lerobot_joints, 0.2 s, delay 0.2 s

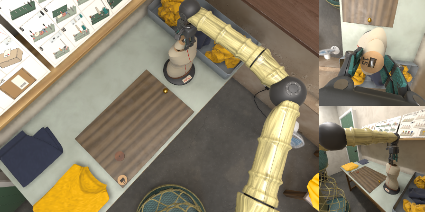R joints 98 50 77 72 97 86 -79, 887 -460 367, 0 0 -100, 98 19 0, 57. Torso joints 822. Base. Camera 375 -90 1452, 24 -11 -97, -43 -90 -1
{"j1.pos": 98.0, "j2.pos": 50.1, "j3.pos": 77.4, "j4.pos": 72.2, "j5.pos": 96.7, "j6.pos": 85.8, "j7.pos": -79.4, "grip.pos": 51, "t1.pos": 822.4, "forward.pos": 0.0, "left.pos": 0.0, "turn_left.pos": 0.0}

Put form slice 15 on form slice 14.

{"j1.pos": 96.0, "j2.pos": 50.1, "j3.pos": 77.8, "j4.pos": 72.2, "j5.pos": 96.0, "j6.pos": 84.2, "j7.pos": -79.4, "grip.pos": 43, "t1.pos": 821.5, "forward.pos": 0.0, "left.pos": 0.0, "turn_left.pos": 0.0}
